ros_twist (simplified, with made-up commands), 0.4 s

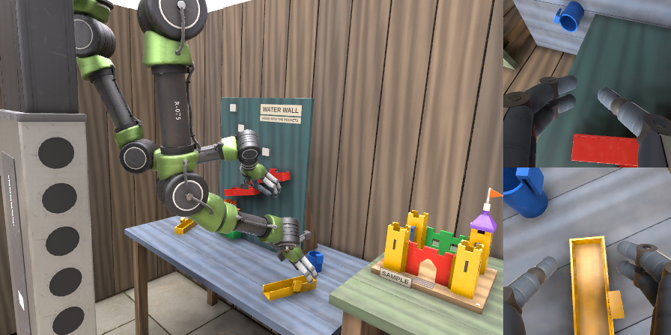R 539 -295 56, 54 -19 -82, -34 -94 0, 63, tips 0 -41 146, 12 39 146, -12 40 147. L 562 -119 289, 63 -24 -74, 8 96 -25, 22, tips 0 20 146, 12 -19 146, -12 -19 147. Base. Camera -308 -829 588, 72 67 -18, 69 -72 4

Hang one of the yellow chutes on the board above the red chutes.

right_twist: {linear: {x: 0.021, y: -0.007, z: -0.064}, angular: {x: 0.00, y: 0.00, z: 0.00}}
right_gripper: {position: 0.063}
right_thumb: {thumb_x: 0.000, thumb_y: 0.000, thumb_z: 0.000}
right_index: {index_x: 0.000, index_y: 0.000, index_z: 0.000}
right_middle: {middle_x: 0.000, middle_y: 0.000, middle_z: 0.000}
left_twist: {linear: {x: 0.000, y: 0.000, z: 0.000}, angular: {x: 0.00, y: 0.00, z: 0.00}}
left_gripper: {position: 0.022}
left_thumb: {thumb_x: 0.000, thumb_y: 0.000, thumb_z: 0.000}
left_index: {index_x: 0.000, index_y: 0.000, index_z: 0.000}
left_middle: {middle_x: 0.000, middle_y: 0.000, middle_z: 0.000}
cmd_vel: {linear: {x: 0.000, y: 0.000}, angular: {z: 0.000}}
